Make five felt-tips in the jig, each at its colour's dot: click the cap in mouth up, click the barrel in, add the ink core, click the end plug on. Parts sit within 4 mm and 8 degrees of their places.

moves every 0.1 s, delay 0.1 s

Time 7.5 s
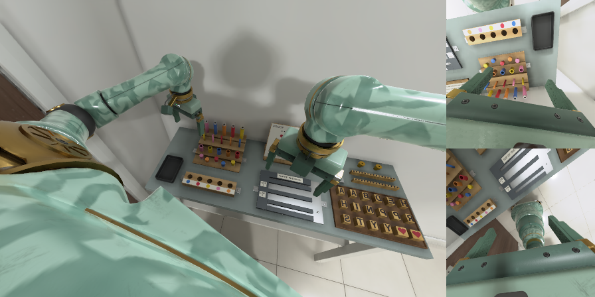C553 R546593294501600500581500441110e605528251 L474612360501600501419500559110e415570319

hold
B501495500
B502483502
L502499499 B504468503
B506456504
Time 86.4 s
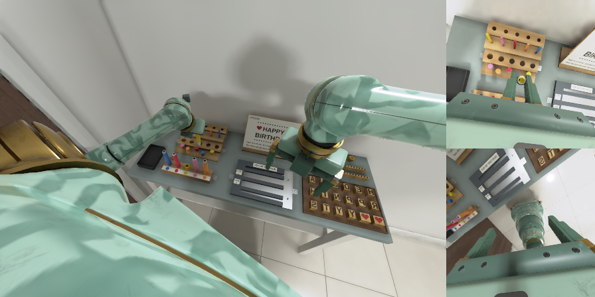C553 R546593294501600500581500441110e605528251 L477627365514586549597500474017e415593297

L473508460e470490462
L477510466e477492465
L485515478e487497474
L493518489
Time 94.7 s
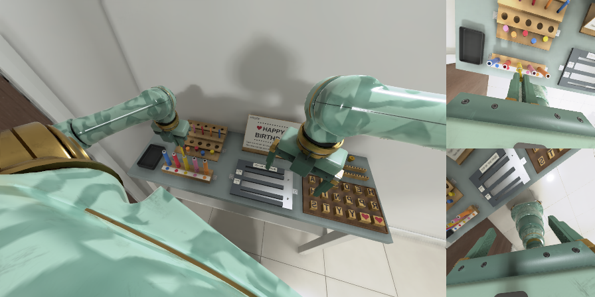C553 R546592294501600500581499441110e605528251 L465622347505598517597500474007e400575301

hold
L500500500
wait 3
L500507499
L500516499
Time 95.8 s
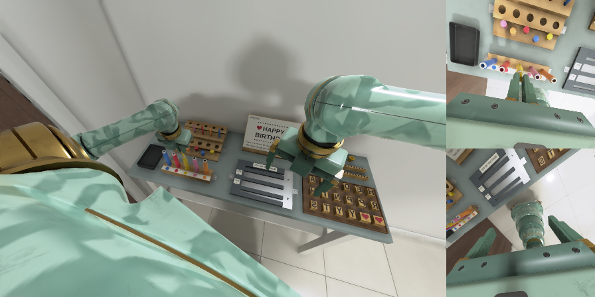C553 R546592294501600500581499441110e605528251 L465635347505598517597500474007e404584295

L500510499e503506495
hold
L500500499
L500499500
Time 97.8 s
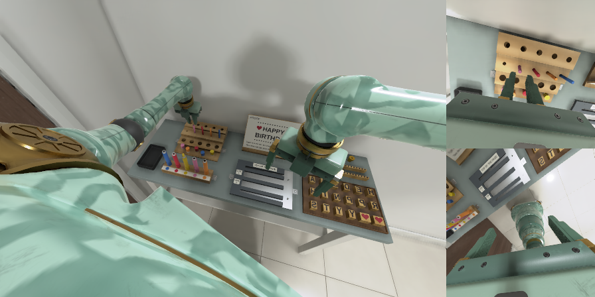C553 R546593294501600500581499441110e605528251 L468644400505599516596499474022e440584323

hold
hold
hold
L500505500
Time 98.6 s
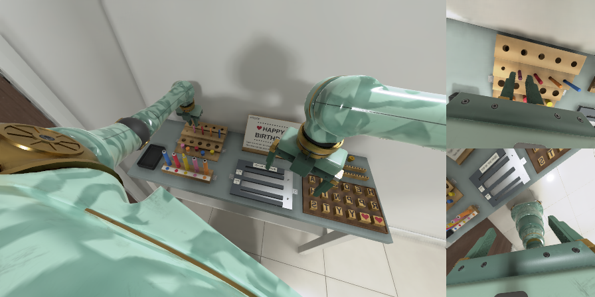C553 R546593294501600500581499441110e605528251 L468649401505598516596499474022e443584324

hold
hold
L500499500500500500485
hold
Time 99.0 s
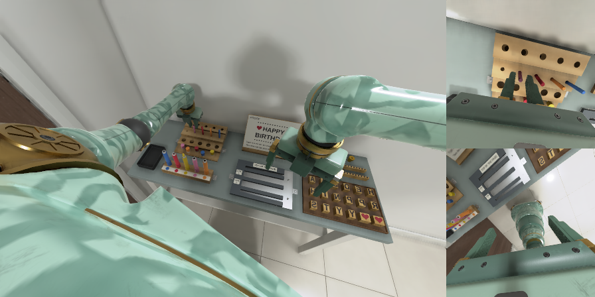C553 R546593294501600500581499441110e605528251 L469651401505598517596500473022e444585323

hold
hold
L500498500
L500492500
L500483499
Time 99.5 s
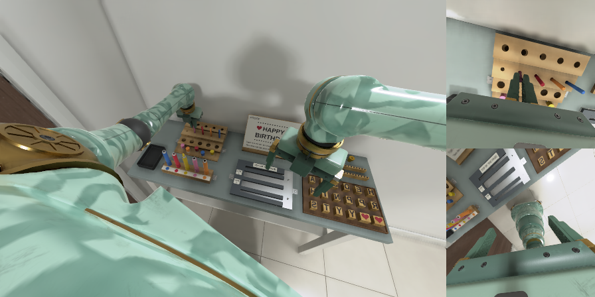C553 R546593294501600500581499441110e605528251 L469651401505598517596500473007e443584323

L500468498
L500457495
L502457482
L504465467
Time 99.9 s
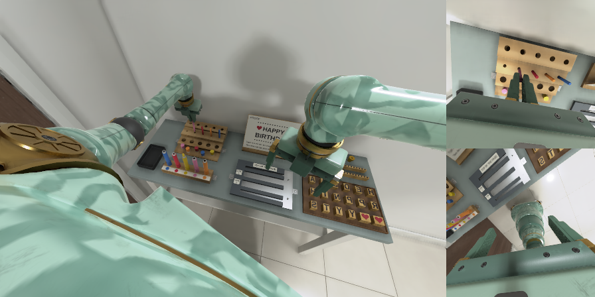C553 R546593294501600500581499441110e605528251 L469638400505598518596500473007e439583323

L505473456e470506482
L507480449
L507483446
L507484445
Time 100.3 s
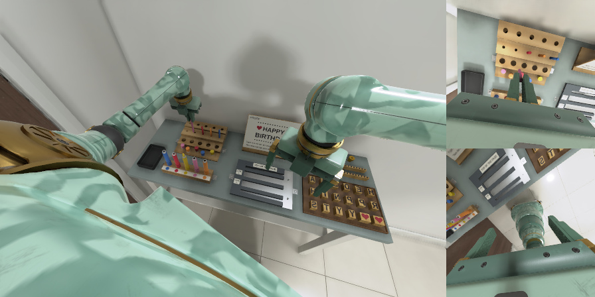C553 R546592294501600500581499441110e605528251 L471626383505598519596500474007e425585316

L507484446
L507483446e477487491
L507485451e482487494
L506488456e485487497
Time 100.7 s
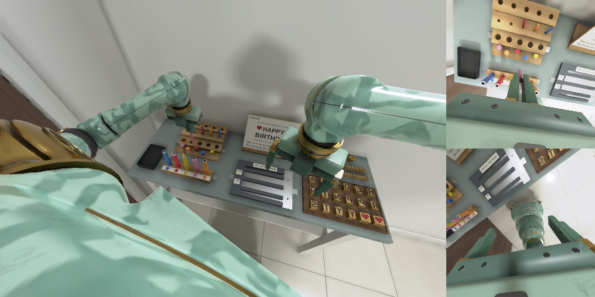C553 R546593294501600500581499441110e605528251 L475618357505598519596500473007e411579309

L504498466e491494496
L503508477
L502509488
L501505496499500500500
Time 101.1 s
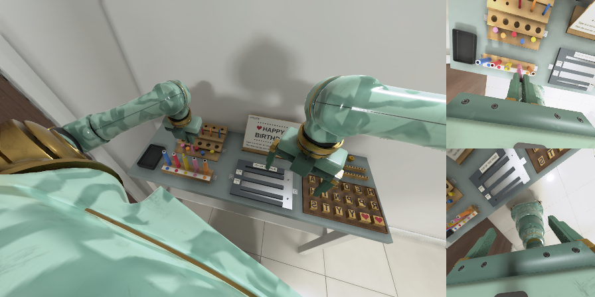C553 R546592294501600500581499441110e605528251 L476617345505598518596500473007e408578307

L500502499
hold
hold
L500504499
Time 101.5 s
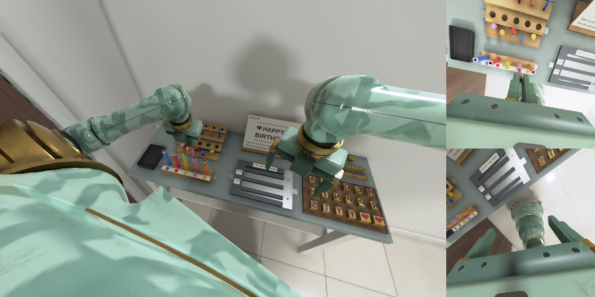C553 R546592294501600500581499441110e605528251 L476619344505598517596500473007e408579307

L500509499
L500510499
L500508499
L500505499
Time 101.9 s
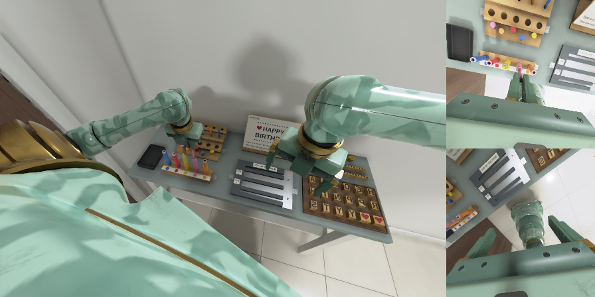C553 R546592294501600500581499441110e605528251 L476622344505598517596500473007e409581305

hold
hold
hold
L500507499
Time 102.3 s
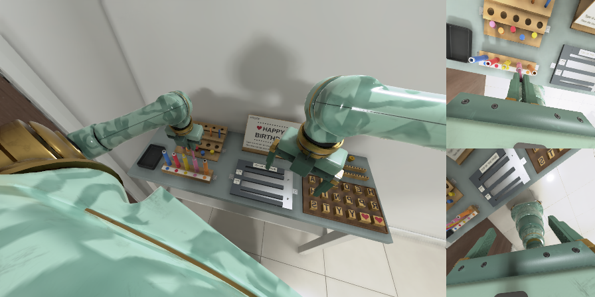C553 R546592294501600500581499441110e605528251 L476623344505598517596500473007e409582305

L500516500e504513490
L500526500e507519485
L501532499e507520483
L500528499e506515486
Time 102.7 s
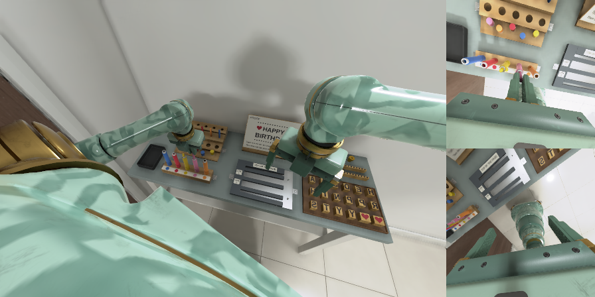C553 R546593294501600500581499441110e605528251 L476632344505598517596500474007e410587301

L500520499500500500515
L500511499
hold
hold
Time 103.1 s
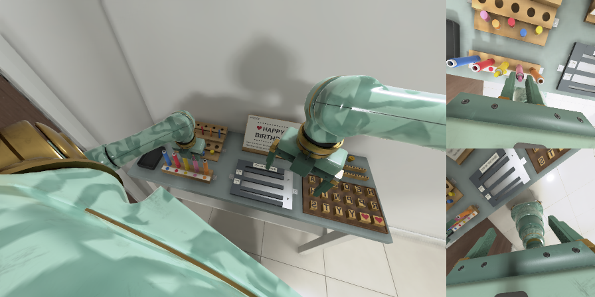C553 R546593294501600500581499441110e605528251 L476639344505598517596500474022e412591297

L500498500
L500491500
L500484501
L500482508
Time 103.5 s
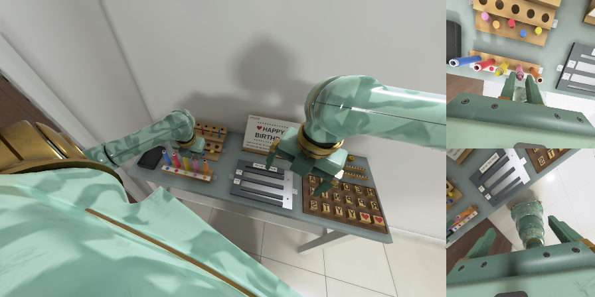C553 R546593294501600500581499441110e605528251 L477637344505598517596500474022e412591297

L501485518
L502495531e514502513
L502505542e521508513
L503509550e526507516
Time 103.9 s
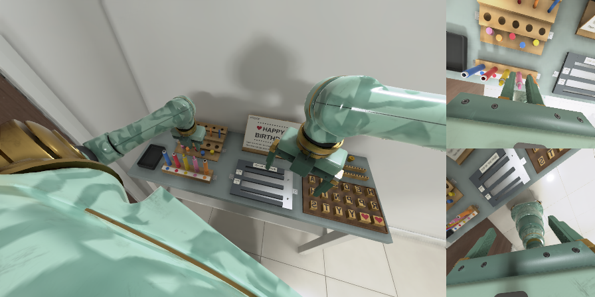C553 R546593294501600500581499441110e605528251 L477633354505598517596500474022e414589303

L503510553501500500500e530505519
L503510554e533502520
L503511554e535499522
L503510554
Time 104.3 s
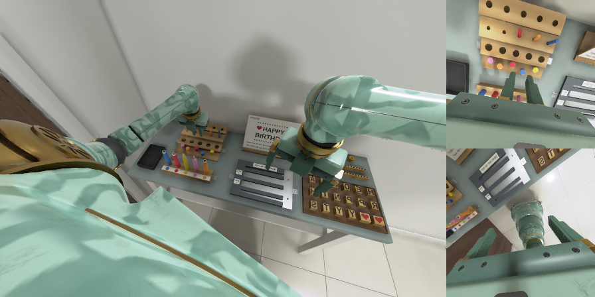C553 R546593294501600500581499441110e605528251 L478638380505599516596499474022e432590314

L503510550
L502513539502499500500
L501516525
L500512512
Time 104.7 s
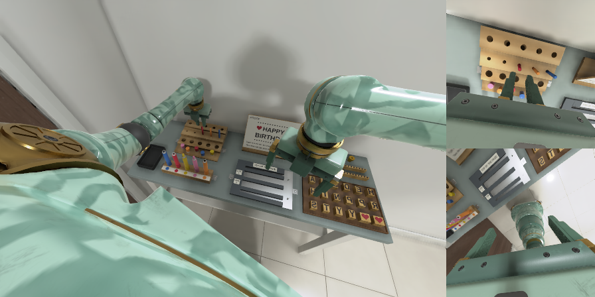C553 R546593294501600500581499441110e605528251 L479643396505599516597499474022e443587321

L500505504
L500502500
hold
hold
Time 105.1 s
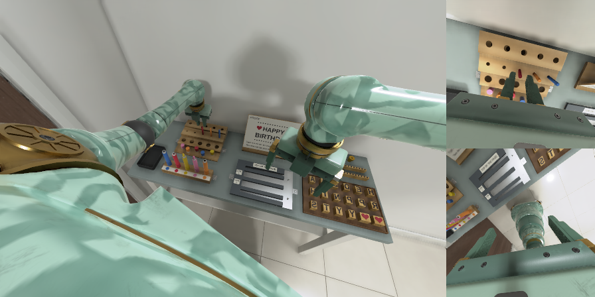C553 R546593294501600500581499441110e605528251 L479646398505598517597500474022e446586323

hold
L500505500
L500510499
L500512499
L499511500
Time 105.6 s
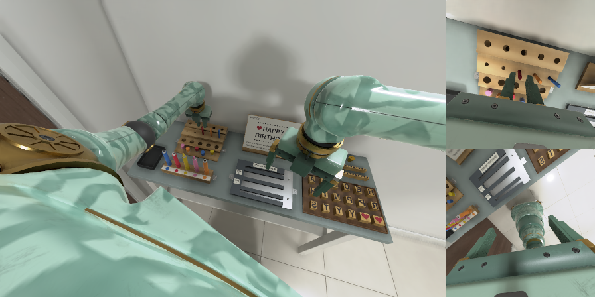C553 R546593294501600500581499441110e605528251 L479649398505598517597500474022e447586322

L499506500
hold
hold
L500500499500500500485
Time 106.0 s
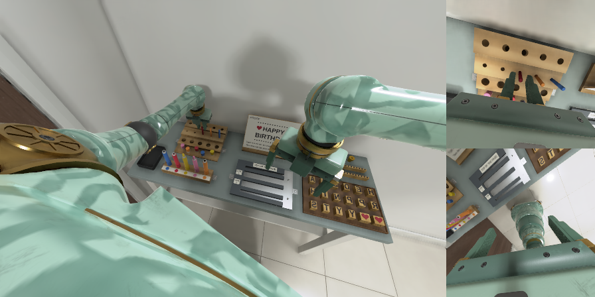C553 R546593294501600500581499441110e605528251 L479651398505598517597500474022e448586322

hold
hold
hold
L500496500500500500497
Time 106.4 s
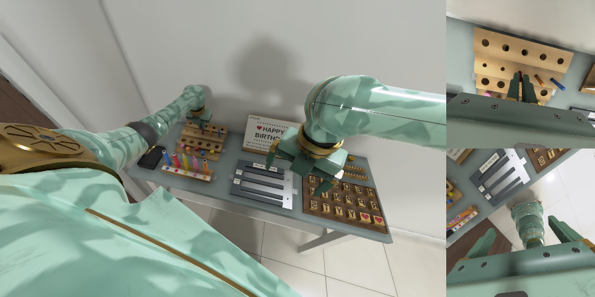C553 R546593294501600500581499441110e605528251 L479651398505598518597500474007e448586322

L500488500
L500475499
L499461498
L495457490
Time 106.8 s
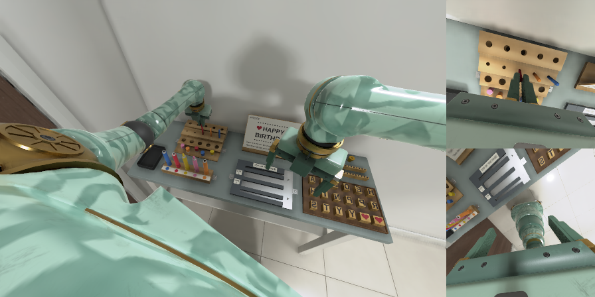C553 R546593294501600500581499441110e605528251 L479644397505598518597500474007e446586322

L488460477
L482468465
L478476457e456501479
L476481453e453497476
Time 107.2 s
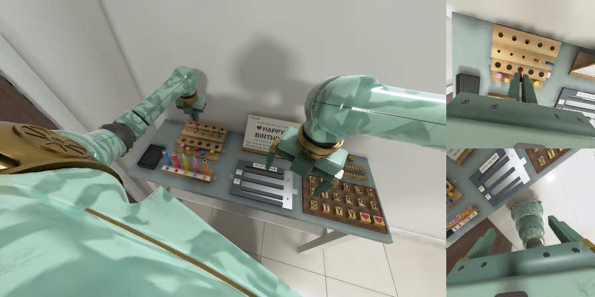C553 R546593294501600500581500441110e605528251 L474628387505598519597500474007e433585319

L475483452e452490476
L475483452e453484475
L476483452e456480474
L477484455e463482474
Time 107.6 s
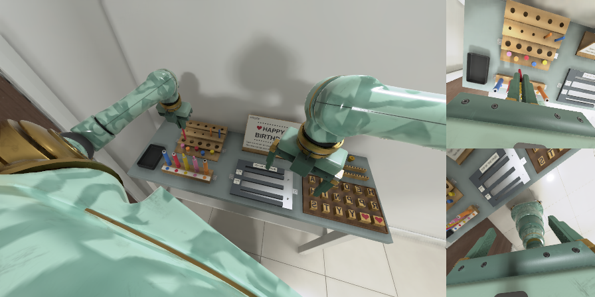C553 R546592294501600500581500441110e605528251 L463620366505598519597500474007e412582308

L480487460498500500500e472487475
L485495470e482496477
L491507480
L495511489
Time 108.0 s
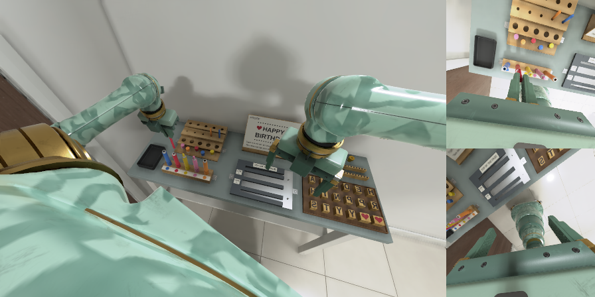C553 R546592294501600500581500441110e605528251 L455617351505598518597500474007e399578294

L498507496
hold
hold
hold
hold
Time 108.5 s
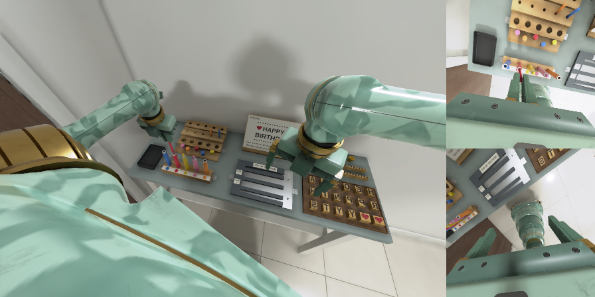C553 R546592294501600500581499441110e605528251 L454619350505598518597500474007e399579293

L500504499
L500508499
L500510500
L500508500
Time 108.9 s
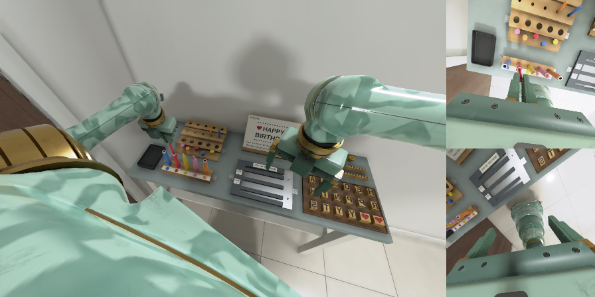C553 R546592294501600500581499441110e605528251 L455621350505598517597500474007e399580292

hold
L500501499
hold
hold
L500508500
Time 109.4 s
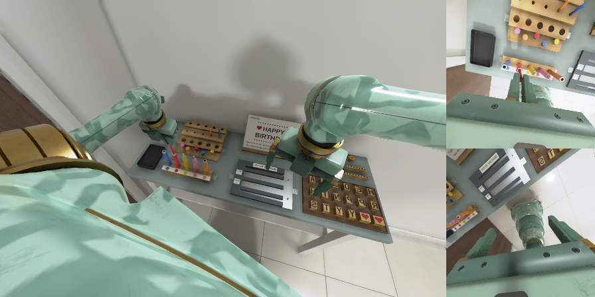C553 R546592294501600500581499441110e605528251 L455623350505598518597500474007e400582291

L500517500e507513492
L500525500500501500500e510519488
L500530500e512520486
L500528499
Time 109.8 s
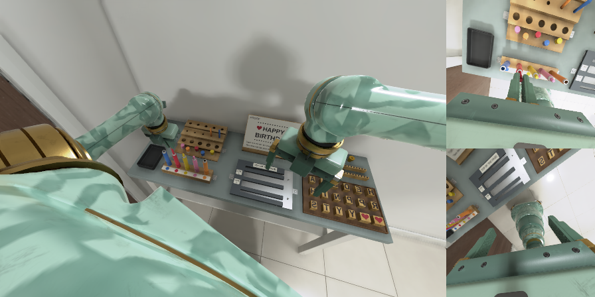C553 R546592294501600500581499441110e605528251 L454630350505598517597500474007e403587288

L500520499501500500515
L500511499
hold
L500500500
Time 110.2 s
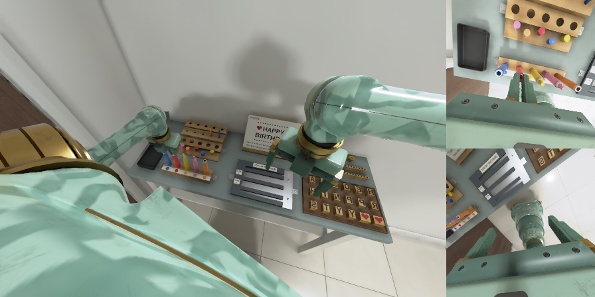C553 R546593294501600500581499441110e605528251 L454639350505598518596500474007e406592284

hold
hold
L500498500
L500492500
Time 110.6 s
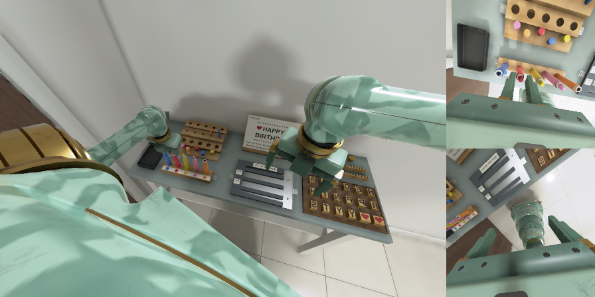C553 R546593294501600500581499441110e605528251 L454639350505598518596500474022e406592284

L501486501
L504483505
L508483511
L516492521e514500525
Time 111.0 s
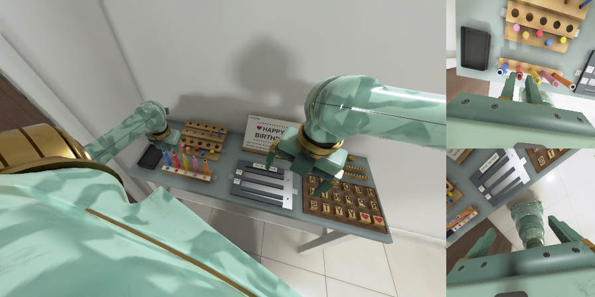C553 R546593294501600500581499441110e605528251 L455634351505598518596500474022e405589287

L523502529e525507529
L528507535e533509531
L531509538e539510530
L532509539e543508529
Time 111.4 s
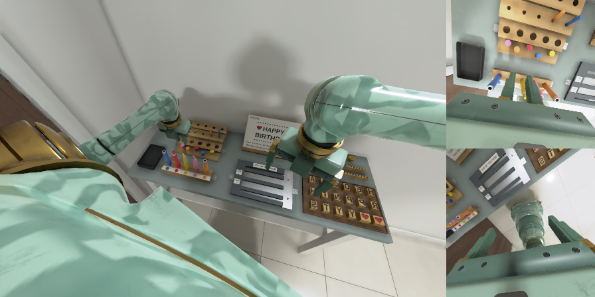C553 R546592294501600500581499441110e605528251 L464634363505598517596500474022e414591300

L533509540e546505528
L533509541e547501527
L533509540e548497526
L530508537
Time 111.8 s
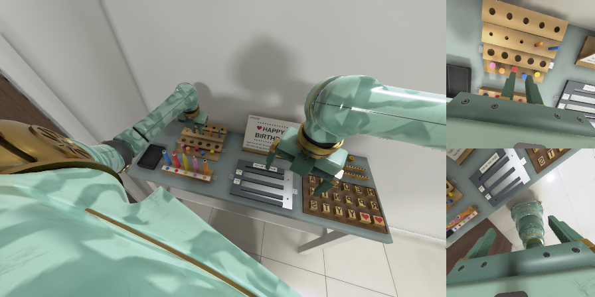C553 R546593294501600500581499441110e605528251 L478638380505598517597499474022e434593312

L526508532
L517512522
L510515512
L504511504
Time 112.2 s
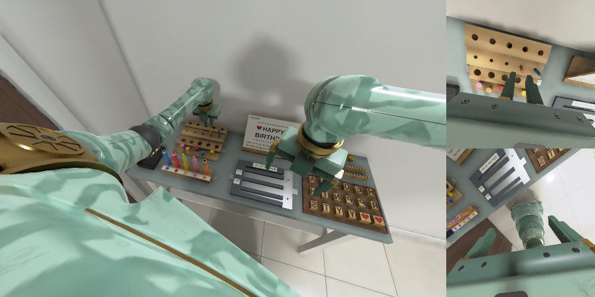C553 R546592294501600500581499441110e605528251 L489643394505599516596499474022e451588321

hold
hold
hold
L500500500
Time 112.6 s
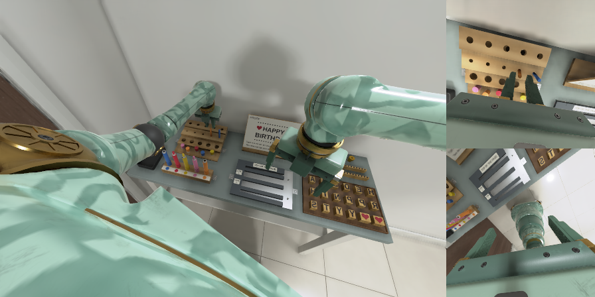C553 R546592294501600500581499441110e605528251 L490645395505598517596499474022e453588322

hold
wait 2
L500505499
L499510499
L499512500
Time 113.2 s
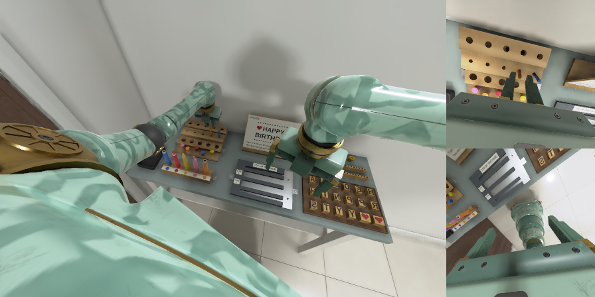C553 R546592294501600500581499441110e605528251 L490646395505598517596499474022e453588322

L500511500
L500507500
hold
hold
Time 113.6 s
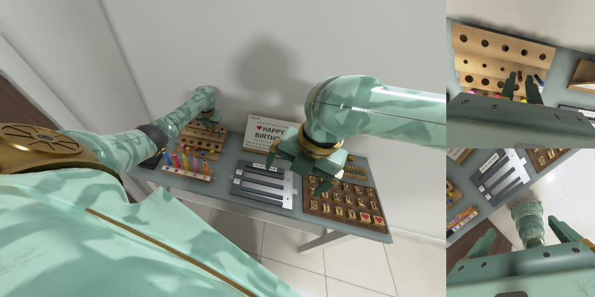C553 R546592294501600500581499441110e605528251 L490651395505598517596499474022e454588322

L500499499500500500486
hold
hold
hold
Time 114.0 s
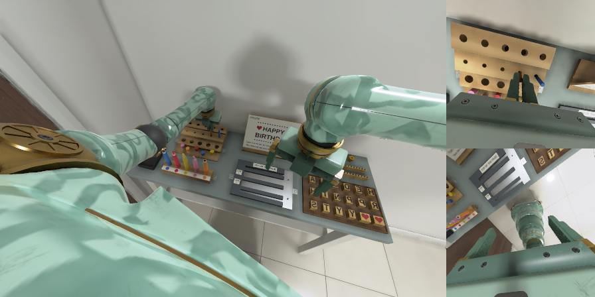C553 R546592294501600500581499441110e605528251 L490651395505598517596499474008e454588321

L500498500501500500497
L500492500
L499483499
L500468499
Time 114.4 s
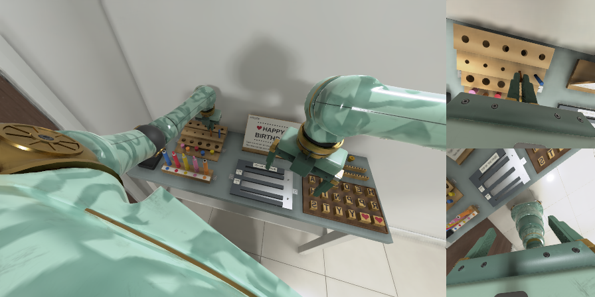C553 R546592294501600500581499441110e605528251 L490649395505598518596500474007e453589321

L500457496499500500500
L499457482
L499464467
L498473455e478514482
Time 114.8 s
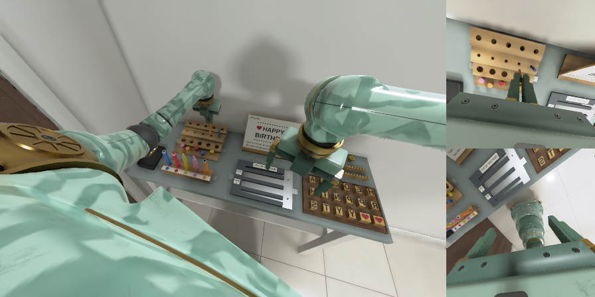C553 R546593294501600500581499441110e605528251 L490632389505598518596500474007e448588321

L497479449
L497482448
L497483446
L497483446
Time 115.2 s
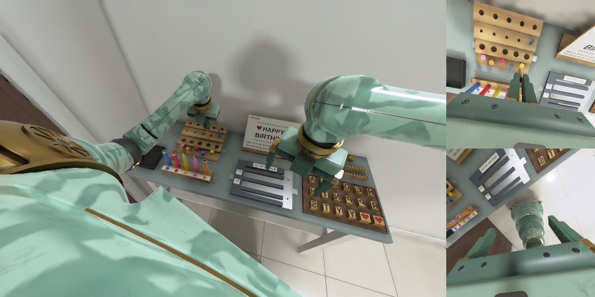C553 R546593294501600500581500441110e605528251 L489622368505598519597500474007e437593313

L497484447e471490495
L497486452e475488498
L498490460e481488500
L499501472e489497495
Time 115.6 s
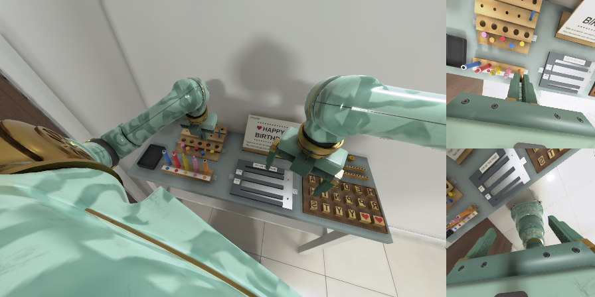C553 R546592294501600500581500441110e605528251 L488616347505598519596500474007e424590310

L499511484e496506490
L500510492e500507492
L500504497499500500500
hold
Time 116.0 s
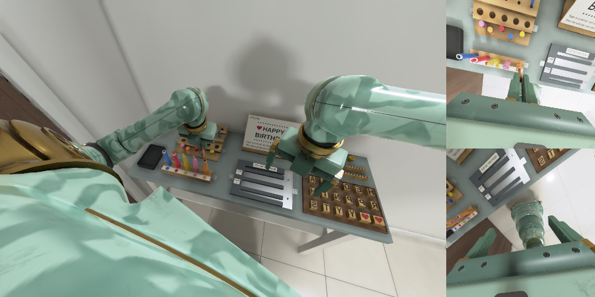C553 R546592294501600500581499441110e605528251 L487619341505598518596500474007e422591307

hold
hold
L500504500
L500508500
L500509499
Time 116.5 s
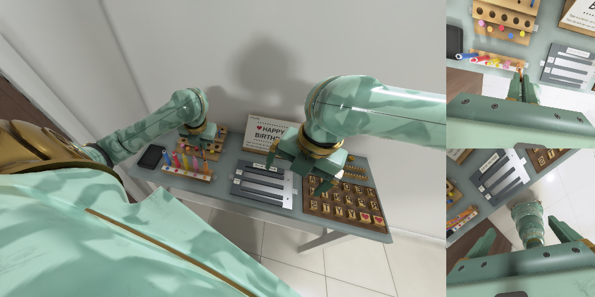C553 R546592294501600500581499441110e605528251 L487620341505598517596499474007e422592305

L500508499
L500505500
hold
hold
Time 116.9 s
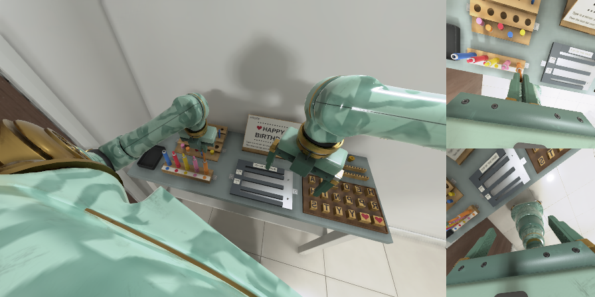C553 R546592294501600500581499441110e605528251 L487623341505598517597500474007e422594304

hold
L500507499
L500516499e505513486
L500526499e508517479
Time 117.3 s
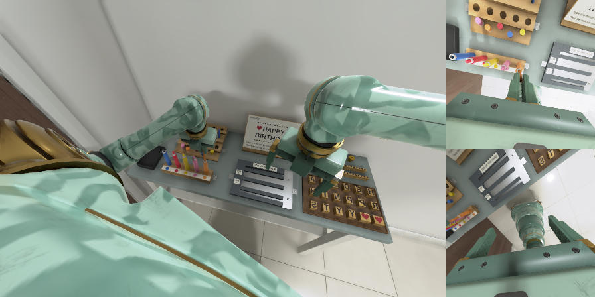C553 R546592294501600500581499441110e605528251 L487626341505598517596500474007e424596301

L500531500e507516478
L500528499e505512482
L500520499500500500515
L500510499
